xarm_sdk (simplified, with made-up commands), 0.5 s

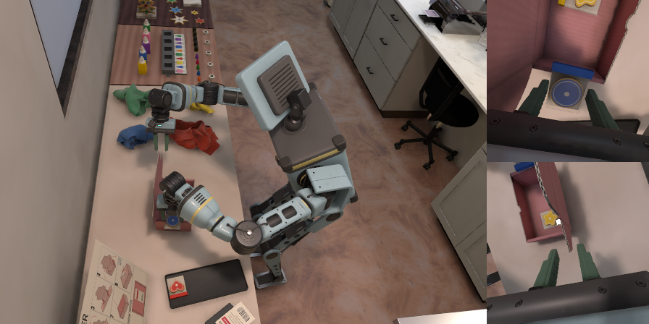R 609 -119 212, 4 38 -93, 97 -22 -5, 30. L 593 162 119, 0 0 -100, -98 19 0, 60. Base. Camera 673 952 1382, -25 -61 -75, -97 23 13
right.set_servo_cartesian([608.6, -119.4, 212.3, -176.8, -22.1, 76.1])
right.set_gripper_position(233)
left.set_servo_cartesian([592.7, 161.7, 118.8, 179.9, 0.0, -101.0])
left.set_gripper_position(464)
base.move(0.0, 0.0, 0.0)

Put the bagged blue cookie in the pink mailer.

right.set_servo_cartesian([608.7, -119.6, 212.3, -176.7, -22.2, 76.0])
left.set_servo_cartesian([589.3, 92.4, 47.6, 180.1, -0.1, -100.8])
left.set_gripper_position(450)
base.move(0.0, 0.1, 0.0)
